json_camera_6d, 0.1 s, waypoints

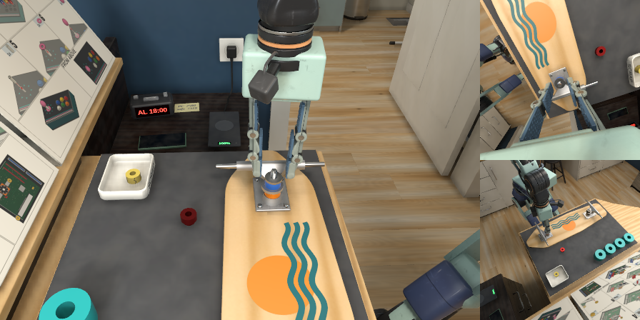R 51 3 558, 0 77 64, -100 -6 6, 36. Base. Camera 466, 0 -77 -64
{"arm": {"position": [0.051, 0.003, 0.558], "rotation": [-0.081, 0.636, -0.768, -0.997, -0.055, 0.060], "gripper": 0.036}, "base": [0.000, 0.000, 0.000]}

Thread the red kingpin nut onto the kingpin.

{"arm": {"position": [0.012, -0.006, 0.538], "rotation": [0.139, 0.633, -0.762, -0.990, 0.084, -0.111], "gripper": 0.039}, "base": [0.000, 0.000, 0.000]}
